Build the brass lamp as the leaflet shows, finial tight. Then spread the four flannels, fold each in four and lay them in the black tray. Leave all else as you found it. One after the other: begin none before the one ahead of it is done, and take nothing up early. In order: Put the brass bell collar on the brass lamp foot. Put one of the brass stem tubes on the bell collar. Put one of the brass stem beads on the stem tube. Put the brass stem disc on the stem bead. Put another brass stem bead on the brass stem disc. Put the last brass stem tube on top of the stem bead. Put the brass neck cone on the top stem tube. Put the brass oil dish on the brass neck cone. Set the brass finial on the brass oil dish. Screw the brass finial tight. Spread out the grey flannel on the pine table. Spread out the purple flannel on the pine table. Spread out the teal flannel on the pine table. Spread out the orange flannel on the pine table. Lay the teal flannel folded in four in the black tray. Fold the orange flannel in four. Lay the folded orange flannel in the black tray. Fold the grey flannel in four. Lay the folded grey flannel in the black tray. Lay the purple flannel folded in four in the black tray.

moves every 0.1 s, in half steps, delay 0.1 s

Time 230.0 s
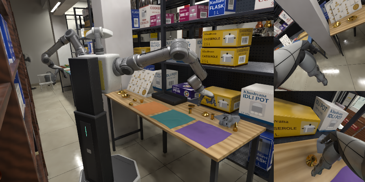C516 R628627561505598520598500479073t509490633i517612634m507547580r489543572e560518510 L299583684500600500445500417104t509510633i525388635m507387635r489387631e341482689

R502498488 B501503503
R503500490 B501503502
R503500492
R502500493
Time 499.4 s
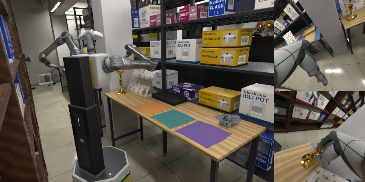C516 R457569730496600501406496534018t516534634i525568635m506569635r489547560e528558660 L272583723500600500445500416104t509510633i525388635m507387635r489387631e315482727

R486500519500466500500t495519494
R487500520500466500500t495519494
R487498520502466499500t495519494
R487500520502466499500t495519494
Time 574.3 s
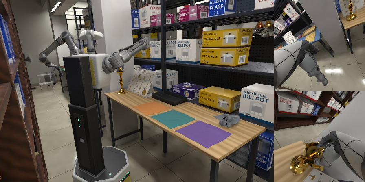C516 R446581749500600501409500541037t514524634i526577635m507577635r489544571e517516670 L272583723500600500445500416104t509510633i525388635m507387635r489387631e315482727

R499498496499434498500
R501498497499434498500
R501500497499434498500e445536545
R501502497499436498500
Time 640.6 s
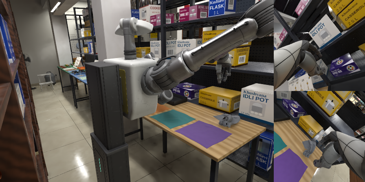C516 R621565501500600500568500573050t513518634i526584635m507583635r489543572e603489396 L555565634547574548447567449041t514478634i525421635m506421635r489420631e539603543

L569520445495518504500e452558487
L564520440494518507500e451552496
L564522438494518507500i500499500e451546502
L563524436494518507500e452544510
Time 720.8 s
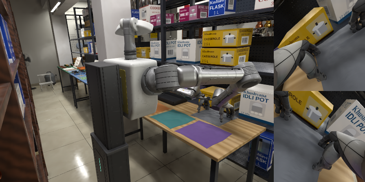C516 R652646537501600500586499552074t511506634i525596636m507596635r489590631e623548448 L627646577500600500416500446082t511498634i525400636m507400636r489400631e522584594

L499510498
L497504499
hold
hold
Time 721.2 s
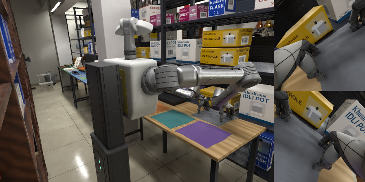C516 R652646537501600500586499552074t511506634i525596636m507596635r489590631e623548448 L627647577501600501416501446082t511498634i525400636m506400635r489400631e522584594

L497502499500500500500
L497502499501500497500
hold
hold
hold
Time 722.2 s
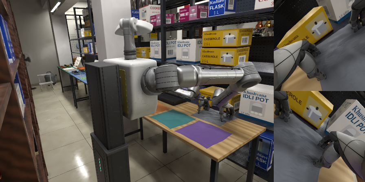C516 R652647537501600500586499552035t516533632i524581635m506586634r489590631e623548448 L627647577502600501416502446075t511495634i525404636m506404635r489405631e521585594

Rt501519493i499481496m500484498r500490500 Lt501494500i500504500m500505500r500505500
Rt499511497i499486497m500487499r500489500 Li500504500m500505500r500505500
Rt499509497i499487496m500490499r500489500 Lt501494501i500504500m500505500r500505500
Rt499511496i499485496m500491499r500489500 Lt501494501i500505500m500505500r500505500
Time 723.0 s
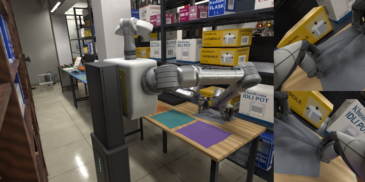C516 R652647537501600500586499552000t519552627i523566634m507566634r489566631e623548448 L627646577502600501416502446059t512490634i525415636m506416635r489418631e521585594

Rt501517492m499489496r500497500 Li500506500m500505500r500505500
Rt501517491i498480492 Li500506500m500505500r500505500
Rt501518491m499488496r500498500 Lt501495500i500506500m500505500r500505500
Rt501519491i498480492 Li500506500m500505500r500505500
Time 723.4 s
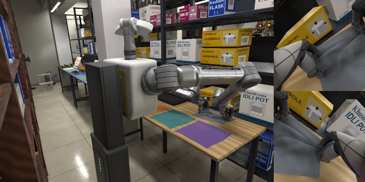C516 R652647537501600500586499552000t519551628i524565634m506566634r489562631e623548448 L627646577501600501416502446052t512490634i525422636m506422635r489424631e521585594

Rt501519491 Li500506500m500505500r500505500
Rt501519490i498479491m500488495r500499500 Lt501494500i500506500m500505500r500505500
Rt501520490m500487495r500498500 Lt501493500i500506500m500505500r500505500
Rt501520490i497478491 Lt501493500i500506500m500505500r500505500
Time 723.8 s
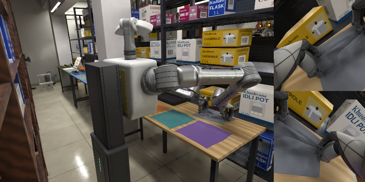C516 R652646537501600500586499552000t519552628i524565635m506565635r488561631e624548448 L627646577502600501416502446043t512488634i525429636m506428635r489430631e521585594

Rt501520490 Lt501492500i500506500m500505500r500505500
Rt501520489 Lt501492500i500507500m500505500r500505500
Rt502521489i498477491r500499500 Lt501491500i500507500m500505500r500505500
Rt502521489m499487495 Lt501491500i500507499m500505500r500505500
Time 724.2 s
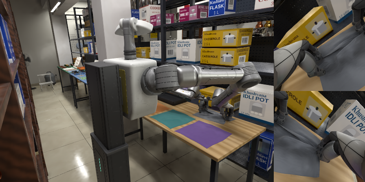C516 R652646537501600500586499552000t519551629i523565635m506565635r488559631e623548448 L627646577502600501416502446030t513482634i525437636m506434635r489437631e521585594

Rt502522489 Lt501491500i499507499m500505500r500505500
Rt502522488i498477490m500486494r500499500 Lt501491500i499507500m500505500r500505500
Rt502523488 Lt502491500m500505500r500505500
Rt502523488r500499500 Lt502490500i500505499m500505500r500505500
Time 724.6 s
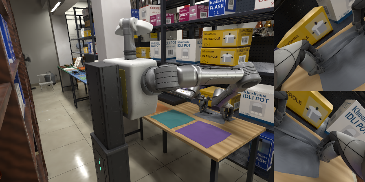C516 R652646537501600500586499552000t519551629i525564636m506564636r488558631e623548448 L627646577502600501416502446016t514474635i525445636m506441635r489443631e521585594

Rt502523488 Lt502491499m500505500r500505500
Rt502523488 Lt502491500m500505500
Rt502523488i496477490 Lt502491500m500505500
Rt502523488 Lt501490498i499503499m500502499
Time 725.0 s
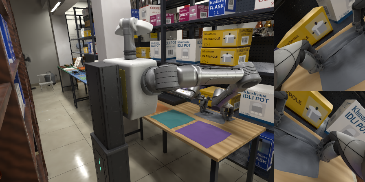C516 R652646537501600500586499552000t519551629i526564636m507564636r488557631e624548448 L627646577502600501416502446004t515468635i525448635m506446636r489448631e521585594

Rt502523487r500499500 Lt503474491i496512495m499507496
Rt502524487m499485494 Lt505461482i494520490m499512493
Rt502524487i492480491 Lt505459480i494522488m499514493
Rt502524487 Lt505460480
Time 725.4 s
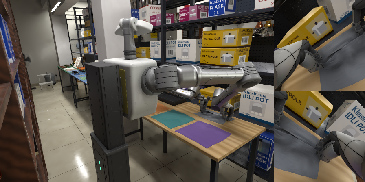C516 R652646537501600500586499552000t519551630i530562635m507564636r488556631e623548448 L627646577502600501416502446000t516463634i524448635m504448635r489449631e521585594

Rt502524487i492479491 Lt505461480
Rt502525487i494478490 Lt505461481
Rt502525487 Lt505461481
Rt502525486r500499500 Lt505461481
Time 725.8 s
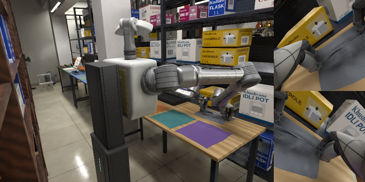C516 R652646537501600500586499552000t519550630i529562636m507564636r488556631e623548448 L627646577502600501416502446000t516462634i525448635m505447636r489449631e521585594

Rt503526486i489481491m499484493 Lt505461481i493522489
Rt503526486 Lt505461481
Rt503526486i491479491r500499500 Lt505461481
Rt503526486i498475489 Lt505460480
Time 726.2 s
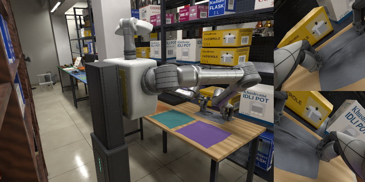C516 R652646537501600500586499552000t519550630i522564636m506562636r488555631e624548448 L627646577502600501416503446000t516463634i525449635m506448636r489449631e521585594

Rt503526486 Lt505460480
Rt503526486 Lt505460480
Rt503526486i495476489 Lt505460480
Rt503526486 Lt505460480
Rt503526486 Lt505460480
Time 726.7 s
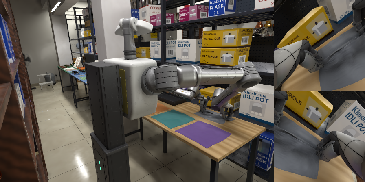C516 R652646537501600500586499552000t519550630i527562636m506563636r488555631e623548448 L627646577502600501416503446000t516463634i525449635m506448636r489449631e521585594

Rt503526486 Lt505460480
Rt503526486 Lt505460480
Rt503526486 Lt505460480
Rt503526486 Lt505460480
Rt503526486 Lt505460480
Rt503526486 Lt505460480
Rt503526486 Lt505460480
Rt503526486 Lt505460480
Rt503526486 Lt505460480
Rt503526486 Lt505460480
Rt503526486 Lt505460480
Rt503526486 Lt505460480
Rt503526486 Lt505460480
R497506499t503526486 L497504499t505460480
R497502499t503526486 L497500499t505460480
R499496498t503526486 L497494499t505460480
R499490498t503526486 L497488499t505460480e507488502
R499484498t503526485r500499500 L497482499t505460480
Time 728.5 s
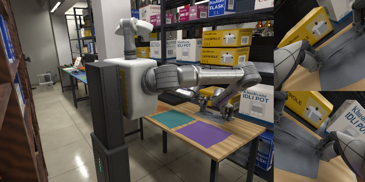C516 R652646537501600500586499552000t519551631i528562636m506563637r488555631e624547448 L627646577502600501416502446000t516463634i525449635m506447636r489449631e521584595

R497480499t503526485 L497480499t505460480
R497480499t503526486m500486493e499484509 L496480500t505460480
R497482499t503526486 L497480499t505460480
R498482501t503526486 L498482501t505460480
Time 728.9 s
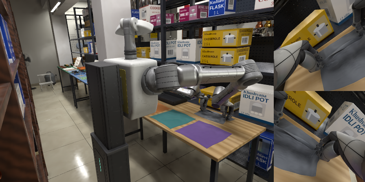C516 R652642537501600500586499552000t519551630i529562636m507561636r489554631e624543448 L627642577502600501416502446000t516463634i525449635m506447636r489449631e521581596

R500482500t503526485 L498482501t505460480
R499480498t503526485m499485492 L497480499t505460480
R499482498t503526485 L497480499t505460480
R499484498500502500500t503526485 L497482499t505460480
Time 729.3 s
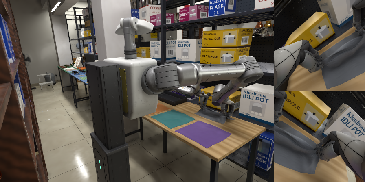C516 R652638537501600500585499552000t519551631i529562636m507562637r489554631e624540447 L627638577502600501416502446000t516463634i525449635m506447636r489449631e521579597

R499486498t503526485 L498488501t505460480
R498490501t503526485 L498492501t505460480
Rt503526485 Lt505460480
Rt503526485 Lt505460480
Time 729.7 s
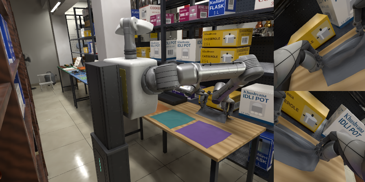C516 R652636537501600500586499551000t519551631i529562636m507562637r489554631e624539447 L627636578502600501416502446000t516463634i525449635m506447636r489449631e521579597

Rt503526485 Lt505460480
Rt503526485 Lt505460480
Rt503526485 Lt505460480
Rt503526485 Lt505460480
Rt503526485 L496498500t505460480
Rt503526485 Lt505460480
Rt503526485 Lt505460480
Rt503526485 Lt505460480
R497498499t503526485 Lt505460480
Rt503526485 Lt505460480
Rt503526485 Lt505460480
Rt503526485 Lt505460480
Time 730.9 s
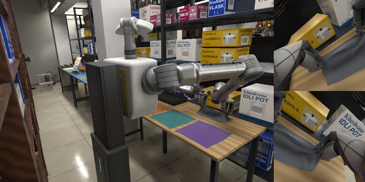C516 R652636537501600500586499551000t519551631i529562636m507562637r489554631e624539447 L627636578502600501416502446000t516463634i525449635m506447636r489449631e521579597

Rt503526485 Lt505460480
Rt503526485 Lt505460480
Rt503526485 Lt505460480
Rt503526485 Lt505460480
Rt503526485 Lt505460480
Rt503526485 Lt505460480
Rt503526485 Lt505460480
Rt503526485 Lt505460480
Rt503526485 Lt505460480
Rt503526485 Lt505460480
Rt503526485 Lt505460480
Rt503526485 Lt505460480
Rt503526485 Lt505460480
Rt503526485 Lt505460480
Rt503526485 Lt505460480
Rt503526485 Lt505460480
Rt503526485 Lt505460480
Rt503526485 Lt505460480
Rt503526485 Lt505460480
Rt503526485 Lt505460480
Rt503526485 Lt505460480
Rt503526485 Lt505460480
Rt503526485 Lt505460480
Rt503526485 Lt505460480
Rt503526485 Lt505460480
Rt503526485 Lt505460480
Rt503526485 Lt505460480
Rt503526485 Lt505460480
Rt503526485 Lt505460480
Rt503526485 Lt505460480
Rt503526485 Lt505460480
Rt503526485 Lt505460480
Rt503526485 Lt505460480
Rt503526485 Lt505460480
R500492500t503526485 L498492501t505460480
R501486502t503526485 L501486502t505460480
R503478501t503526485 L501478504t505460480
R503474501t503526485 L501474504t505460480
R503472501t503526485 L503470503t505460480
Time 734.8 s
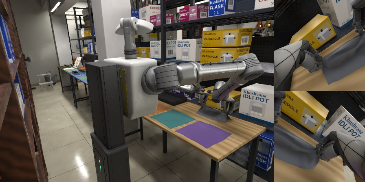C516 R653633538501600500586499551000t519551631i529562636m507562637r489554631e624537447 L627633578502600501416502446000t516463634i525449635m506447636r489449631e521577598

R505472502t503526485e497478508 L503470503t505460480
R505472502t503526485 L504472505t505460480
R505470502t503526485 L502472506t505460480e512480502
R504470500t503526485 L502470506t505460480
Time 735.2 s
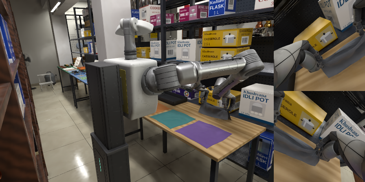C516 R654627538501600500586499551000t519551631i529562636m507562637r489554631e623532447 L629627579502600501416502446000t516463634i525449635m506447636r489449631e523573599

R504472500t503526485 L501472504t505460480
R505472502t503526485 L503472503t505460480
R505472502t503526485 L504472505t505460480
R503476501t503526485 L501476504t505460480
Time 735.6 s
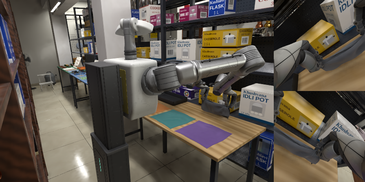C516 R656621539501600500586499551000t519551631i529562636m507562637r489554631e623528446 L630621580502600501416502446000t516463634i525449635m506447636r489449631e523570600

R502482499t503526485 L499484503t505460480
Rt503526485 L498490501t505460480
Rt503526485 Lt505460480
Rt503526485 Lt505460480
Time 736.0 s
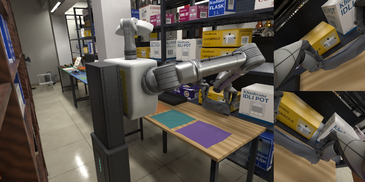C516 R656619539501600500586499551000t519551631i529562636m507562637r489554631e623527446 L630618581502600501416502446000t516463634i525449635m506447636r489449631e524569600

Rt503526485 Lt505460480
Rt503526485 Lt505460480
Rt503526485 Lt505460480
Rt503526485 Lt505460480
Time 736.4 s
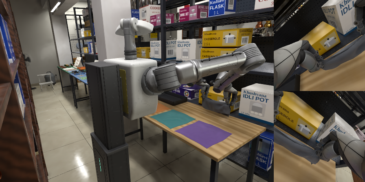C516 R656619539501600500586499551000t519551631i529562636m507562637r489554631e623527446 L630618581502600501416502446000t516462634i525449635m506447636r489449631e524569600

Rt503526485 Lt505460480
Rt503526485 L498498501t505460480
Rt503526485 Lt505460480
Rt503526485 Lt505460480
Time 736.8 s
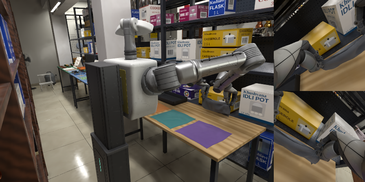C516 R656619539501600500586499551000t519551631i529562636m507562637r489554631e623527446 L630619581502600501416502446000t516462634i525449635m506447636r489449631e524569600

Rt503526485 Lt505460480
Rt503526485 Lt505460480
Rt503526485 Lt505460480
Rt503526485 Lt505460480
Rt503526485 Lt505460480
Rt503526485 Lt505460480
R501500502501498497500t503526485 L501500502t505460480
R506502504t503526485 L504504505502500499500t505460480
R509508507503498497500t503526485 L507510506503500497500t505460480
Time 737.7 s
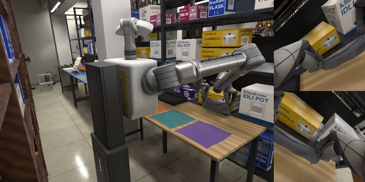C516 R657619540502600501585498552000t519551631i529562636m507562637r489554631e623528446 L631619581502600501416503446000t516462634i525449635m506447636r489449631e524569599

R510514509504496494500t503526485 L509514505504500494500t505460480
R506518504503496492500t503526485 L503518501503500492500t505460480
R498520501505496491500t503526485 L495522498505500491500t505460480
R490522496507498491500t503526485e504532494 L489524494505500491500t505460480
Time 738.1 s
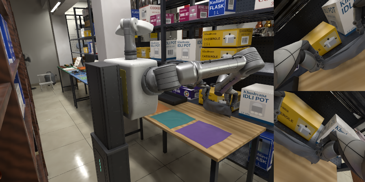C516 R659623541507600504584492554000t519551631i529562636m507562637r489554631e624533446 L632623582507600505416508446000t516462634i525449635m506447636r489449631e523573599

R486524491507500491500t503526485e503530492 L486524491505500491500t505460480
R483524490507500491500t503526485e504534488 L483524490506500489500t505460480
R482524488505500491500t503526485 L481522490506500489500t505460480e486524501
R480520488507500491500t503526485 L480520488506500489500t505460480
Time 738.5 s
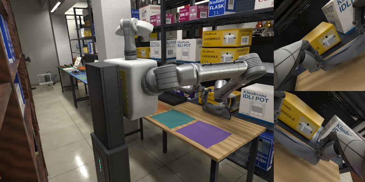C516 R656629539513599508583484554000t519551631i529562636m507562637r489554631e625539443 L630629580514599509417517447000t516462634i525449635m506447636r489449631e519579599

R480520487506500489500t503526485 L478518487506500489500t505460480
R477520485506500489500t503526485 L477520485507500491500t505460480
R477518485509500490500t503526485 L478520487507500491500t505460480
R479520485509500490500t503526485 L479520485506500489500t505460480
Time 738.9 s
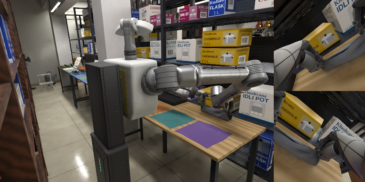C516 R652633537522597514581474552000t519551631i529562636m507562637r489554631e625547439 L625633578522596514419526448000t516462634i525449635m506447636r489449631e515585599

R479522485506500489500t503526485 L477520485506500489500t505460480
R477520485506500489500t503526485 L478518487506500489500t505460480
R478520487506500489500t503526485 L478520487506500489500t505460480
R478520487508500488500t503526485 L478520487506500489500t505460480
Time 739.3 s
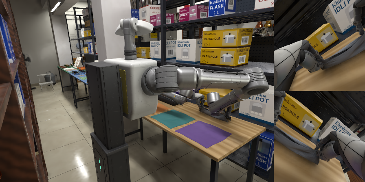C516 R648638534530594519579465551000t519551631i529562636m507562637r489554631e625554436 L621638575530593519422536449000t516462634i525449635m506447636r489449631e510591598

R477520485508500488500t503526485e496532495 L478518487506500489500t505460480e484520493
R477516485507500491500t503526485 L477518485507500491500t505460480e487518494
R477514485505500491500t503526485 L477514485507500491500t505460480
R476514484505498491500t503526485 L474512484505500491500t505460480
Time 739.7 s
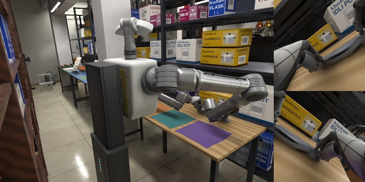C516 R644642531537590523576456549000t519551631i529562636m507562637r489554631e624561434 L617642572537590524425544451000t516462634i525449635m506447636r489449631e506596597

R474508482505498491500t503526485 L474508484505500491500t505460480
R476506484505500491500t503526485 L477506485505500491500t505460480
R483502490t503526485 L483502490504500494500t505460480
R489502494501500497500t503526485 L489502494t505460480
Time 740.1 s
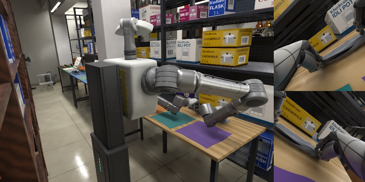C516 R639643528541587527573451547000t519551631i529562636m507562637r489554631e623565432 L613643569542587527427550453000t516462634i525449635m506448636r489449631e502600596

Rt503526485 Lt505460480
Rt503526485 Lt505460480
Rt503526485 Lt505460480
Rt503526485 Lt505460480
Rt501520489i493482492m499489494r500503500 Lt504466485i495515493m500508495r499496501
Rt498499499i496496497m499501497r500513501 Lt501487495i499495501m501492499r499488501
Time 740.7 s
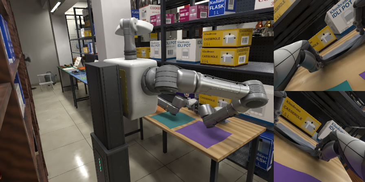C516 R639643528542587527573450547000t519551631i529562636m507562637r489554631e623566431 L612643569542587527427550453000t516462634i525449635m506447636r489449631e502600596

Rt496479503i497510499m500512498r500518501 L498496501t498508499i500480501m501482500r500474502
Rt495473504i498514499m500514499r500520500 Lt498514500i500478501m501479500r500482500
Rt495473503i498515500m500514500r500512499 L497498499t497520501i499478499m500481499r501491499
Rt498488501i499508501m500506501 Lt498510501i500489499m500491500r500495498
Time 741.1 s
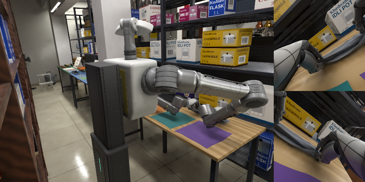C516 R639643528542587527573450547026t515531634i525573635m507573635r488574632e623566431 L612643569542587527427550453025t515470634i525429636m507428636r488427633e502600596

Rt500497500i500502500 L497498499t500503500i500497499r500496499
R497498499 Lt500499500
R497496499i500499500 Lm500501500
Re500496506 L497496499
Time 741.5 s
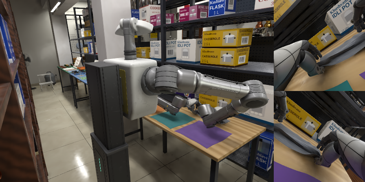C516 R639643528542587527573450547037t514524634i525577635m507577636r488577631e623566431 L612643569542587527427550453037t514476634i525423635m507423636r489423631e502600596

R497494499 L497494499
R496494500 L497494499
hold
R497496499t500501500 L497496499
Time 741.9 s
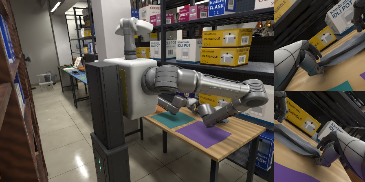C516 R638642528542587527573450547037t514524634i525577635m507577636r488577631e623565432 L612642569542587527427550453036t514476634i525423635m507423635r489423631e502600596

hold
L497498499
hold
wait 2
R491496495 L491496495
